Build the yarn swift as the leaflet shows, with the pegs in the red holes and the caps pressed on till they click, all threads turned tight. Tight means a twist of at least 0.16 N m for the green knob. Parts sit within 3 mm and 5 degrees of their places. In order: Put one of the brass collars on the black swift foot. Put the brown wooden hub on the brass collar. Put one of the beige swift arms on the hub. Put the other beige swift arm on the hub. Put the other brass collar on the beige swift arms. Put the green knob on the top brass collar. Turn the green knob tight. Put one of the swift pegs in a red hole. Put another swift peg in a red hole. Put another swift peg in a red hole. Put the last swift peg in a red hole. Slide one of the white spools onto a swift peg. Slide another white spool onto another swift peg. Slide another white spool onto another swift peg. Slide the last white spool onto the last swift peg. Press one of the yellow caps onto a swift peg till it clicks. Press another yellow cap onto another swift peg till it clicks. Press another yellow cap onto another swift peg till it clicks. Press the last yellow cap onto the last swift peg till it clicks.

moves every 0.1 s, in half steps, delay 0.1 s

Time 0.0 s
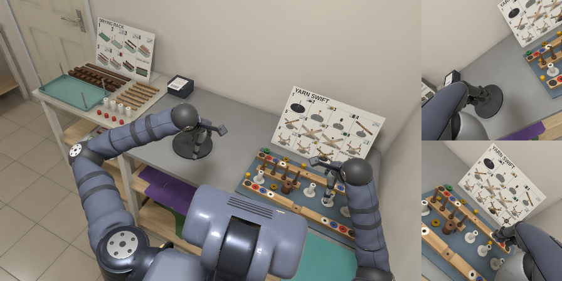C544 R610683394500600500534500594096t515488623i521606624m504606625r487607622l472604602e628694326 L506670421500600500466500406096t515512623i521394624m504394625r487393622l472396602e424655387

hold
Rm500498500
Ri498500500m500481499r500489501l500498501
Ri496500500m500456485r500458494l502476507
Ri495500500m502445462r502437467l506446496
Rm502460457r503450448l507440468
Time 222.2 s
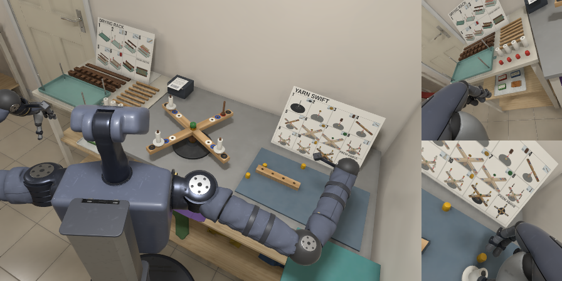C544 R637719427499600500557500582038t515520625i524573625m506573625r490540566l479539559e580686342 L356691455500600500500500400096t515512623i521394624m504394625r487393622l472396602e311673371

R510534496
R500518500
hold
hold
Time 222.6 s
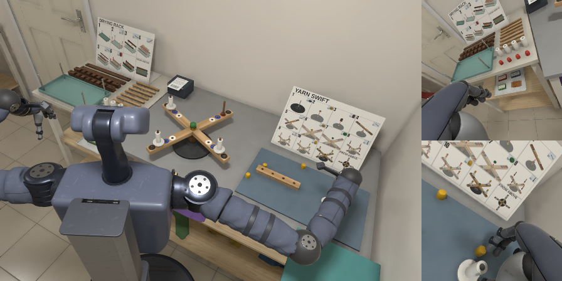C544 R642729425500600500557500582038t515520625i524573625m506573625r490540566l479539559e580687343 L356691455500600500500500400096t515512623i521394624m504394625r487393622l472396602e311673371

hold
R500508500
R502520498500502500500
R502532498
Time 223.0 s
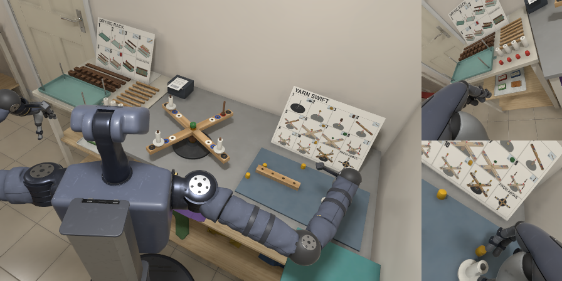C544 R642730425500600500557500582038t515520625i524573625m506573625r490540566l479539559e580687342 L356691455500600500500500400096t515512623i521394624m504394625r487393622l472396602e311673371

R500540500t500505500i500496500m500496500
R500534500t500506500i500495500m500495500
R500524500i500495500m500495500
R500514500t500505500i500495500m500495500
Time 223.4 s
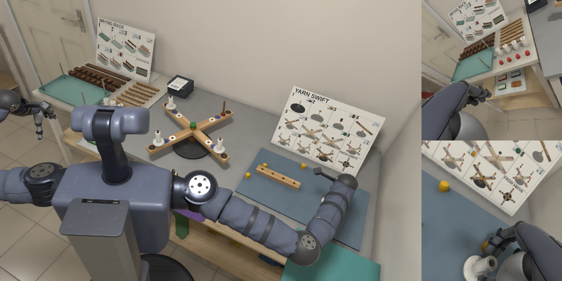C544 R642737425500600500558500581031t515524625i524570625m506570625r490540566l479539559e579688342 L356691455500600500500500400096t515512623i521394624m504394625r487393622l472396602e311673371

Rt500504500i500495500m500495500
Rt500505500i500495500m500495500
Rt499505500i500495500m500495500
R500500500t499505500i500495500m500495500
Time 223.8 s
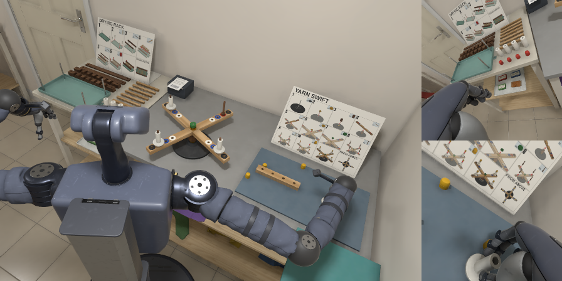C544 R642739425500600500558500581020t516529625i524564625m506564625r490540566l479539559e579688342 L356691455500600500500500400096t515512623i521394624m504394625r487393622l472396602e311673371

Rt499500500i500495500m501500500
R500502500t501507498i499497499m500498499r500500499
Rt502514495i499496498m500495497r500500497l500500498
Rt502517495i499495498m499493497l501500497
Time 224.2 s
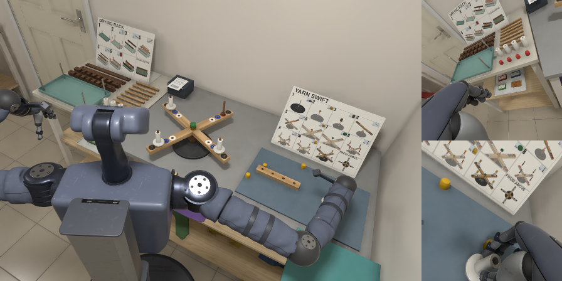C544 R642739425500600500558500581016t515530625i524561626m507562625r490540566l479539559e579688342 L356691455500600500500500400096t515512623i521394624m504394625r487393622l472396602e311673371

R500500500t501512496i499495498m500494498r500500497
R500498500i499494498r500500497l501501497e500508502
R498486502r500500497
R494470506t501512496m499494497r500500497l500500498
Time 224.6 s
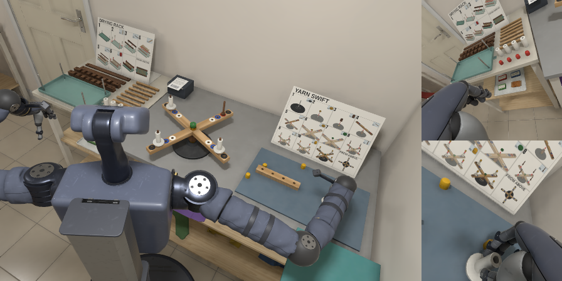C544 R642739425500600500558500581014t515532624i524562625m507562625r490540562l479539556e579689342 L356691455500600500500500400096t515512623i521394624m504394625r487393622l472396602e311672371

R479456519r500500497l500500498
R463446537t501513496l500500498
R446446552498496500500i498493498r500501498l500501498
R434454562498492500500t502514496m500493498
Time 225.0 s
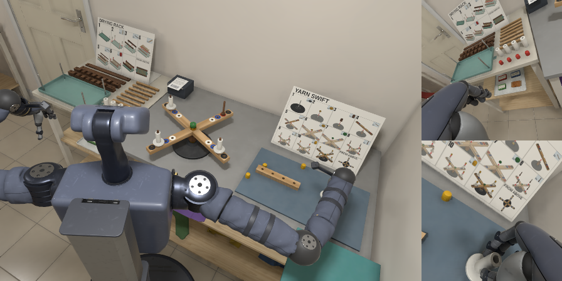C544 R639732427500600500558500581014t515532624i524561625m506561625r490540559l479540554e580687343 L356691455500600500500500400096t515512623i521394624m504394625r487393622l472396602e311672371

R429460569500490500500t502516495i498492497m500492497r499501498l500501499e513496529
R427464571502490502500r499501499l500501499
R427468571500490502500
R425472569500492500500r500502499l500501499
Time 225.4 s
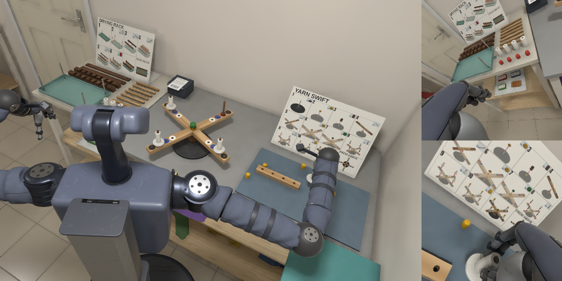C544 R623721443500600500553500585014t515533624i523561625m506561625r490541557l478541552e582685348 L356691455500600500500500400096t515512623i521394624m504394625r487393622l472396602e311673371

R425472571500492500500
R425474571500492502500
R425474571500492502500
R425474571500492500500
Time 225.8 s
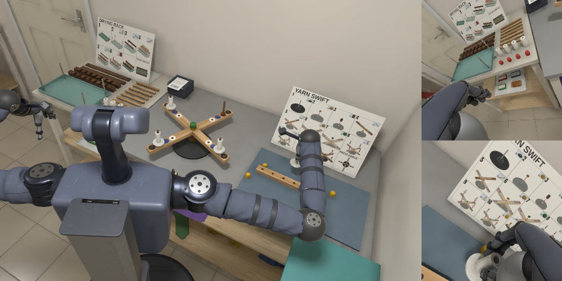C544 R609716457500600500548500588014t515533624i523562625m506561625r490543556l478542551e586681359 L356691455500600500500500400096t515512623i521394624m504394625r487393622l472396602e311672371

R425472571500492500500
R425472571502492500500
R425474573502492500500
R425474571500492500500
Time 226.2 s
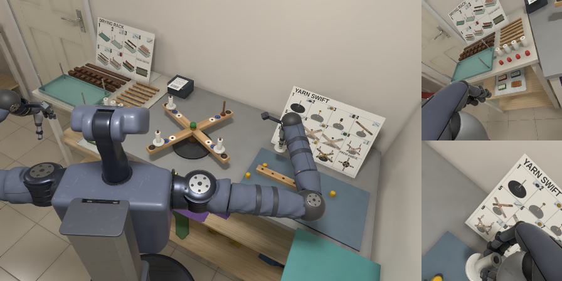C544 R590709474500600500542500591014t515533624i523562625m506561625r490543556l478542551e588678373 L356691455500600500500500400096t515512623i521394624m504394625r487393622l472396602e311673371

R425474571500492500500
R427472571500494500500
R425472571502492500500
R425472571502492500500e479474583
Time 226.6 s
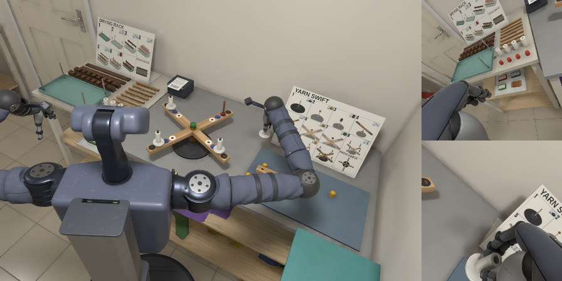C544 R574703490500600500537500593014t515533624i523562625m506561625r490543556l478542551e587674391 L356691455500600500500500400096t515512623i521394624m504394625r487393622l472396602e311673371

R425474571500492500500e473468585
R425472571500492500500
R425474571500492500500t500516495i499492498
R425474571502492502500
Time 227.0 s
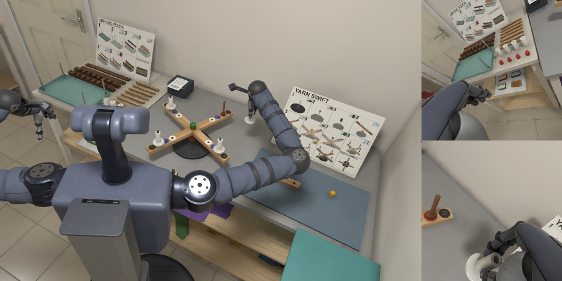C544 R558698505500600500531500595014t515533624i523562625m506561625r490543556l478542551e581668410 L356691455500600500500500400096t515512623i521394624m504394625r487393622l472396602e311673371

R425476571502492502500
R427476569502492500500
R431480565502492500500
R440486558502494500500
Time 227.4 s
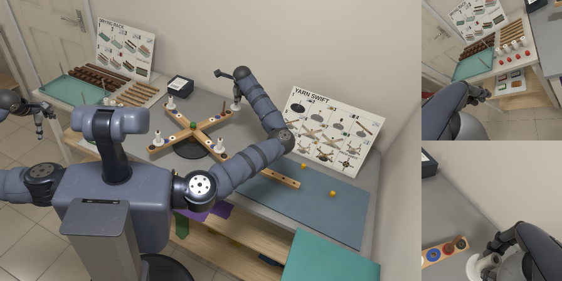C544 R541692521499600500525500597014t515533624i524561625m506561625r490543556l478542551e571664427 L356691455500600500500500400096t515512623i521394624m504394625r487393622l472396602e311673371

R456496540
R475502523
R490504510500500500500
hold
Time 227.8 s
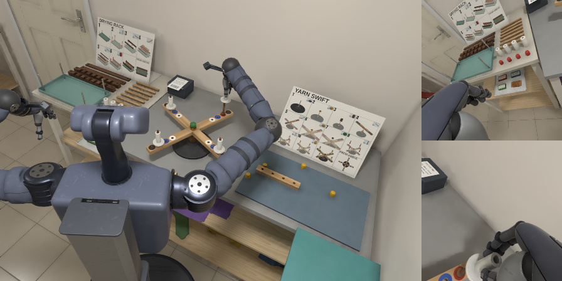C544 R531691530499600500523500597014t515533624i524561625m506561625r490543556l478542551e562663436 L356691455500600500500500400096t515512623i521394624m504394625r487393622l472396602e311673371

R500500500
hold
R500500500e502492494
R498504498504500500500e506494492
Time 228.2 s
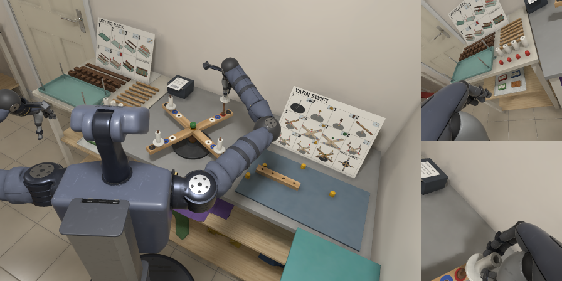C544 R531691531499600500522500597014t515533624i524561625m506561625r490543556l478542551e562663437 L356691455500600500500500400096t515512623i521394624m504394625r487393622l472396602e311673371

R496506496506500500500t502515495e510504490
R498508496504500500500
R502508500
R504510502502500500500
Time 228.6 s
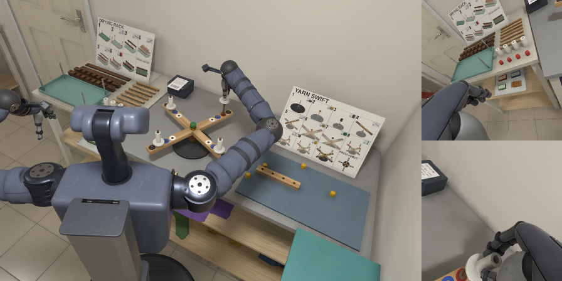C544 R531693530499600503523497597014t515532624i524561625m506561625r490543556l478542551e563663435 L356691455500600500500500400096t515512623i521394624m504394625r487393622l472396602e311673371

R502510502
R502510500
R500510500
R500510500
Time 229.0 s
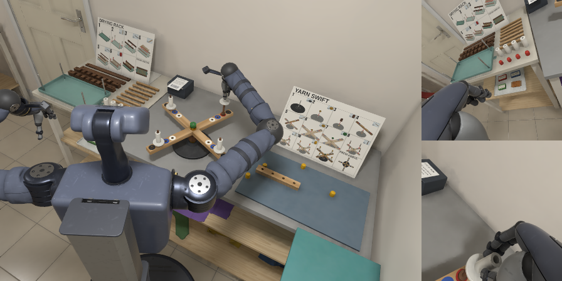C544 R531695531499600504523496597014t515532624i524561625m506561625r490543556l478542551e564664435 L356691455500600500500500400096t515512623i521394624m504394625r487393622l472396602e311673371

R500510500
R500510500
R500508500
R500504500
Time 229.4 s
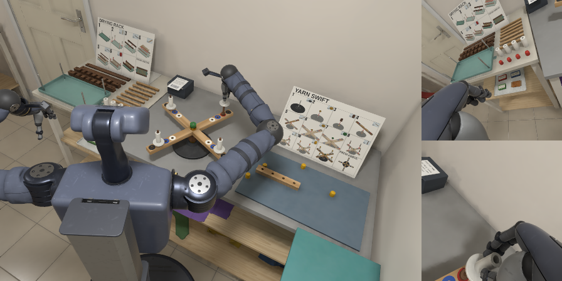C544 R531697531499600504523497597014t515532624i524561625m506561625r490543556l478542551e564665435 L356691455500600500500500400096t515512623i521394624m504394625r487393622l472396602e311673371

hold
hold
R500508500
R500518500
R500532500
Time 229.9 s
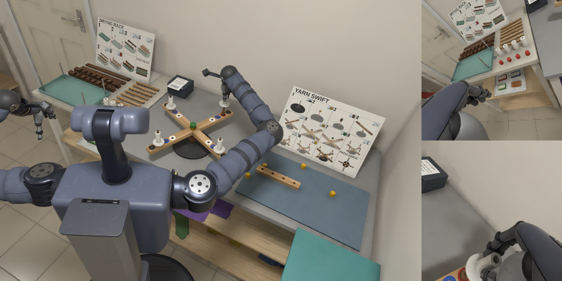C544 R531698531499600504523496597014t515532624i524561625m506561625r490543556l478542551e564665435 L356691455500600500500500400096t515512623i521394624m504394625r487393622l472396602e311673371

R500542498
R500544498
R500540500
R500530500
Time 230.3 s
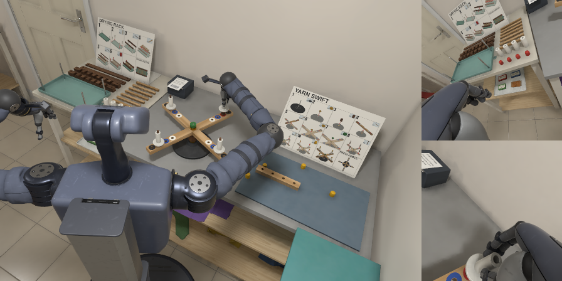C544 R531705531499600504522496597014t515532624i524561625m506561625r490543556l478542551e565669435 L356691455500600500500500400096t515512623i521394624m504394625r487393622l472396602e311673371

R500520500t501511497i499494498m500494497
R500510500t500504499i500498499m500498499
Rt500499500i500501500m500501500
Rt500498500i500502500m500502500
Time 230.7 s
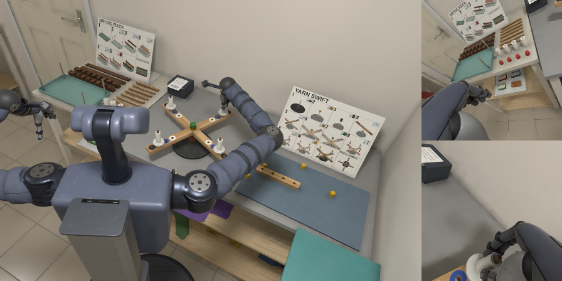C544 R531711531499600504523496597015t515532624i524561625m506561625r490543556l478542551e566671434 L356691455500600500500500400096t515512623i521394624m504394625r487393622l472396602e311673371

Rt500497500i500503500m500503500
Rt500496500i500504500m500504500
Rt500493500i500508500m500508500r500498504l500498504
Rt500494500r500499503l500499503
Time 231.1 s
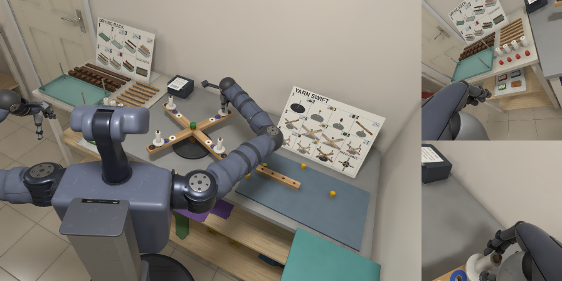C544 R531711531499600504523496597023t515527624i524566625m506566625r490543556l478542551e566671434 L356691455500600500500500400096t515512623i521394624m504394625r487393622l472396602e311673371

Rr500498507l501498506
Rl501500503
R500498500r500500504l500500503
R500488500r500500502l500500502
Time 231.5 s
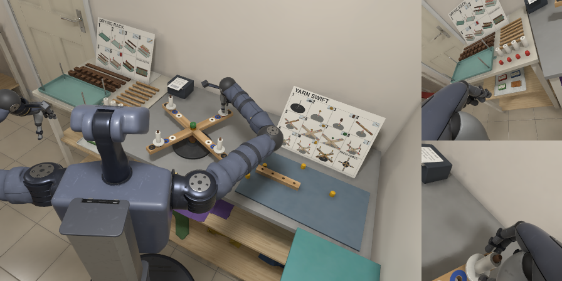C544 R531711531499600504523496597034t515523624i524571625m506571625r490540563l479540556e566671434 L356691455500600500500500400096t515512623i521394624m504394625r487393622l472396602e311673371

R500472498r500500502
R504452496e500476496
R514440491t500498500i500502500m500502500r500500501l500500501
R535450479498504500500
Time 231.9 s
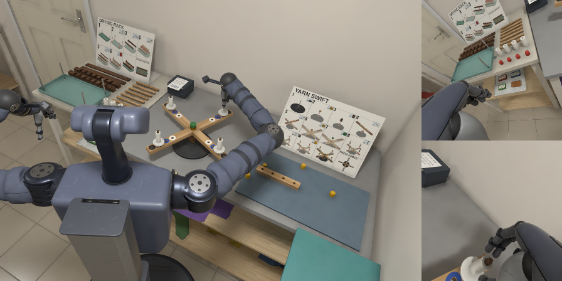C544 R532704530499600504522496597034t515522624i524572625m506572625r490540565l478540558e566668434 L356691455500600500500500400096t515512623i521394624m504394625r487393622l472396602e311673371

R555470466498506500500
R574496455500508500500l501499501
R584516449500510500500
R588526447498512500500
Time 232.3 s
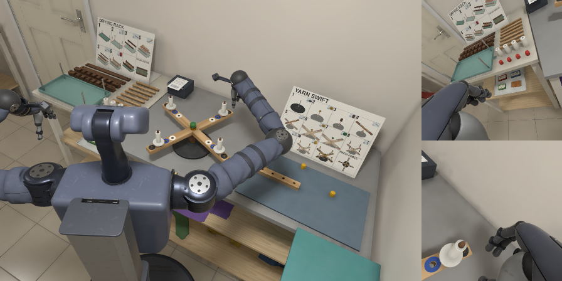C544 R545699522499600504527497596038t514521624i524573625m506573625r490540566l479539560e571667427 L356691455500600500500500400096t515512623i521394624m504394625r487393622l472396602e311673371

R586528447498510500500e538514437
R586528447498510500500e534508435
R586526447498510500500
R586526447498510500500
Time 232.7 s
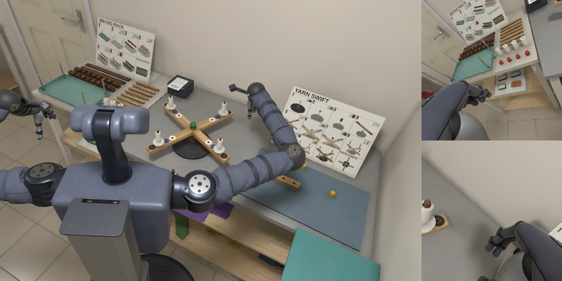C544 R564705511499600503535498594038t514521624i524573625m506573625r490540566l479539560e580670413 L356691455500600500500500400096t515512623i521394624m504394625r487393622l472396602e311673371

R586528447498510500500
R586528447498510500500
R586526447500510500500
R586526447500510500500
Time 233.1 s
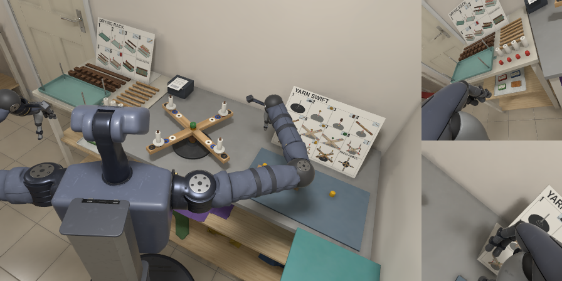C544 R580710501499600502541499591038t514521624i524573625m506573625r490540566l479539560e585674399 L356691455500600500500500400096t515512623i521394624m504394625r487393622l472396602e311673371

R586526445498510498500
R586528447498510498500
R586528447498510500500
R586530447498512500500
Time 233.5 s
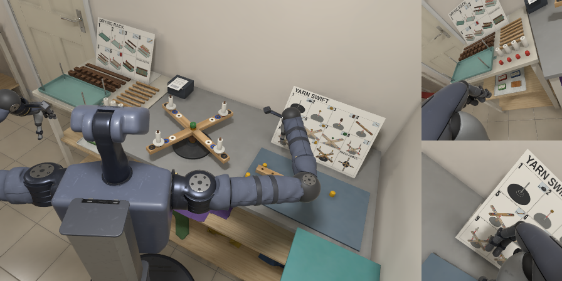C544 R601717488500600501549499587038t514521624i524573625m506573625r490540566l479539560e588676387 L356691455500600500500500400096t515512623i521394624m504394625r487393622l472396602e311673371

R584536449500512500500
R580544451500512500500
R574552455498510500500
R557558466
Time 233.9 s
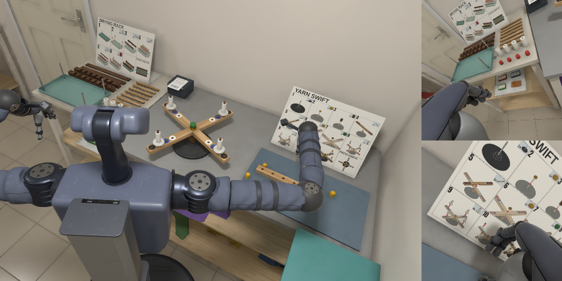C544 R617724478500600501555500583038t514521624i524573625m506573625r490540566l479539560e588677379 L356691455500600500500500400096t515512623i521394624m504394625r487393622l472396602e311673371

R539558477500502498500
R521546487
R506530494
hold
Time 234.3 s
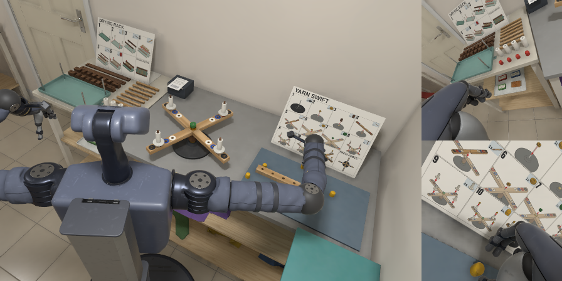C544 R627737473500600500557500582038t514521624i524573625m506573625r490540566l479539560e588678377 L356691455500600500500500400096t515512623i521394624m504394625r487393622l472396602e311673371

R500504500
hold
hold
R498512500
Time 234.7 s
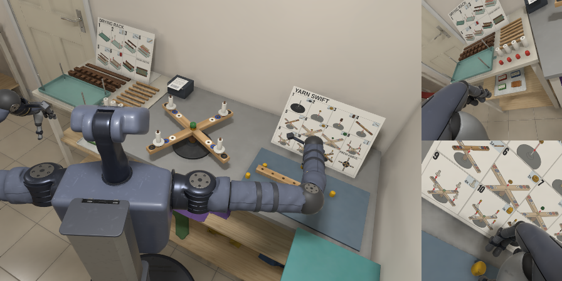C544 R627738472501600500557500582038t514521624i524573625m506573625r490540566l479539560e588678377 L356691455500600500500500400096t515512623i521394624m504394625r487393622l472396602e311673371

R496524500500500502500t501504500i500496500m500496500
R498528500t501505500i500495500m500495500
R500526500i500495500
R498518500t500504500i500495500m500495500
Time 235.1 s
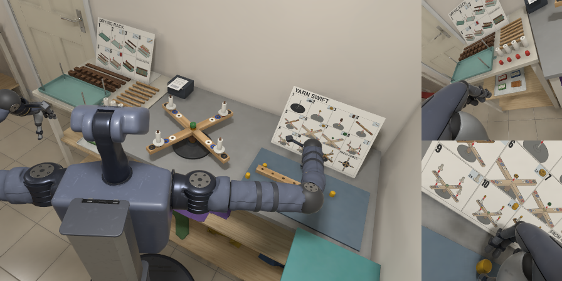C544 R626743472500600500558500582030t515524624i524569625m506569625r490540566l479539560e588678378 L356691455500600500500500400096t515512623i521394624m504394625r487393622l472396602e311673371

Rt500503500i500495500m500495500
Rt500503500i500495500m500495500
R500500500t500504500i500495500m500495500
Rt500504500i500495500m500495500
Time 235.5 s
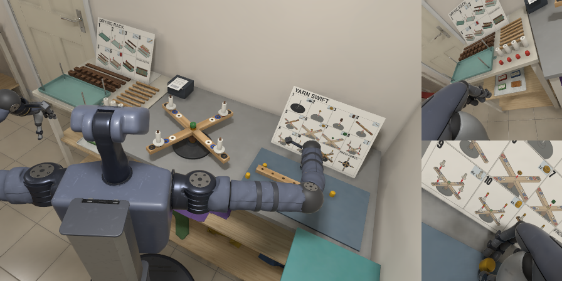C544 R626744472500600500557500582020t515528624i524563625m506564625r490540566l479539560e588678378 L356691455500600500500500400096t515512623i521394624m504394625r487393622l472396602e311673371

Rt500504500i500495500m500495500
Rt500499500i500495500m500501500
Rt500504499i499498499m500498499
Rt501512496i499496498m500494497r500500498l500501498
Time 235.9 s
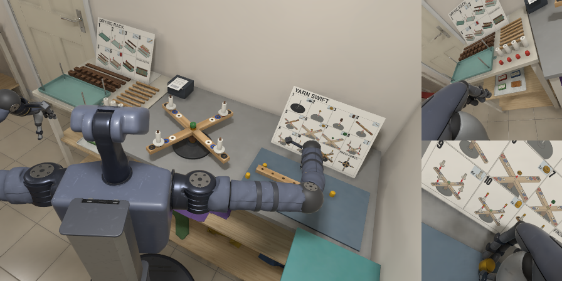C544 R626744472500600500557500582017t515528625i524559626m506562626r490540566l479539560e588678378 L356691455500600500500500400096t515512623i521394624m504394625r487393622l472396602e311673371

Rt501517495i499495498m500493497r500500497l501500497
R500498500t501515496i499494498l501500497
R498486500m500493497r500500497l501500497
R492470504r500500497
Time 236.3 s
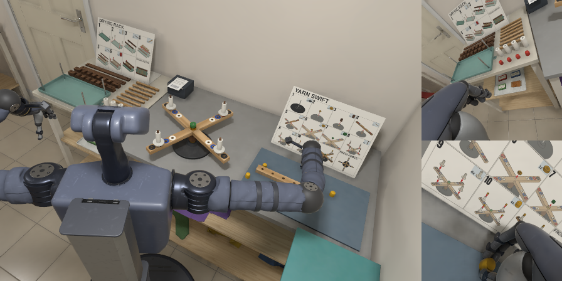C544 R626744472500600500557500582014t516531624i524559625m506561625r490540563l479539557e588678378 L356691455500600500500500400096t515512623i521394624m504394625r487393622l472396602e311673371

R469454513t501513496r500500497l500500498
R447444522r500500497l500500498
R425446529500494500500
R413452537500488500500t501515496i498492498m499492497r500501497l500501498
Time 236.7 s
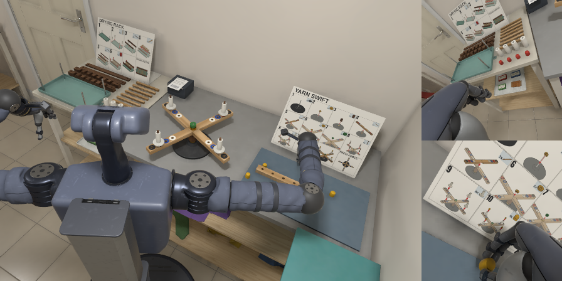C544 R620736475500600500557500582014t516531624i524559625m507561625r490540560l479539554e588677377 L356691455500600500500500400096t515512623i521394624m504394625r487393622l472396602e311673371

R404460538500484500500t501517495i498491497m499491496l500501498
R402464540500484502500t501519494m499490496
R402468540500486502500r499501499l500501499
R400472542500488502500
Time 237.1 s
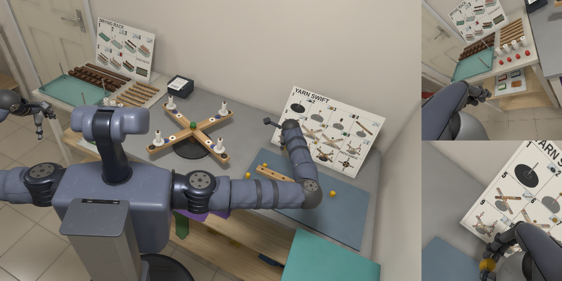C544 R597725484500600500548500588014t515531624i523559625m506561625r490541557l479540552e588677381 L356691455500600500500500400096t515512623i521394624m504394625r487393622l472396602e311673371

R398472542500488502500t501513496i499494497m500493497r500501499l500501499
R400472542500488500500r500501499e494488554 Le502500500
R400472540498488500500i499494498r500502499e488486558
R400472540500488502500t501514496i499493498e486486561
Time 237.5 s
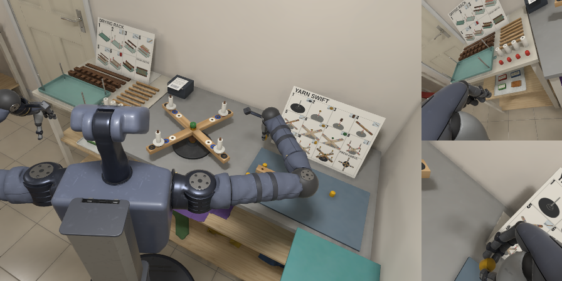C544 R575719493499600500540500592014t516531624i524559625m505561625r490542556l478542551e587676391 L356691455500600500500500400096t515512623i521394624m504394625r487393622l472396602e311673371

R400474540500488502500e484488563
R400472540500488500500t500514496e479484567 Le502494496
R400472540500488500500
R400472540500488502500
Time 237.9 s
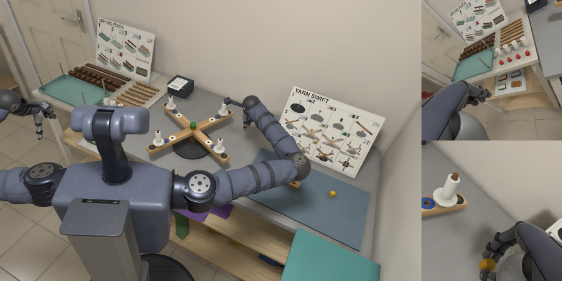C544 R556714501499600500532501595014t516531624i524559625m506561625r490543556l478542551e584673405 L356691455500600500500500400096t515512623i521394624m504394625r487393622l472396602e311673371

R400474540500488502500
R400474542500488500500
R400472542500490500500e453476572
R400472540500490500500
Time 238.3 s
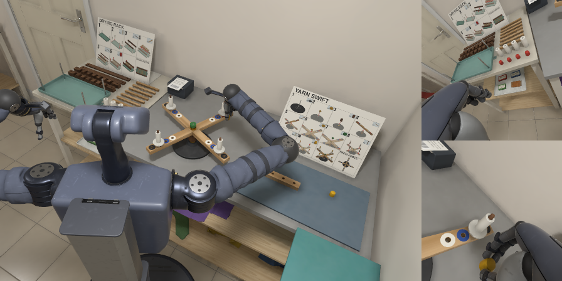C544 R534708510499600499524501597014t515531624i524559625m506561625r490543556l478542551e576670420 L356691455500600500500500400096t515512623i521394624m504394625r487393622l472396602e311673371

R400472540502488500500
R400472540502488502500
R400472540500488502500
R400472540500488500500e430476557
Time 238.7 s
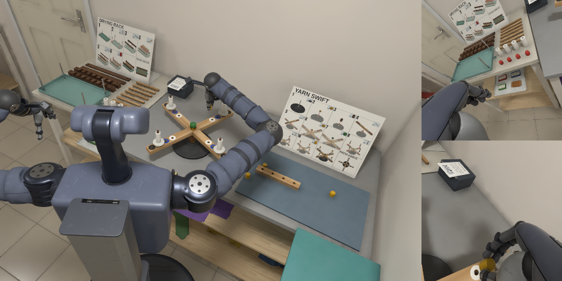C544 R510701520498600499514501599014t515531624i524559625m506561625r490543556l478542551e564666435 L356691455500600500500500400096t515512623i521394624m504394625r487393622l472396602e311673371

R400472540500488500500e424478555
R400472540502488500500e420480551
R400474540502486500500e416486547
R402476540502486502500t501516495i498492498m500492497e414486541
